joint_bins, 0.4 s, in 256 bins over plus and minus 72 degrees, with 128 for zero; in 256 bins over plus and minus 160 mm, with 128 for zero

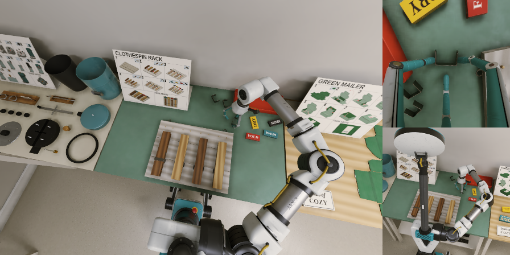R joints 125 38 -107 78 -75 89 82, 679 -171 833, 0 0 -100, -72 69 0, 53, tips 0 -36 199, 31 18 200, -23 13 199. Torso joints 150. Base. Camera 283 4 1633, 35 7 -93, 18 -98 0

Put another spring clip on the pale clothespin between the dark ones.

128 128 128 128 128 128 128 70 128 128 128 128 128 128 132 126 128 128 128 128 128
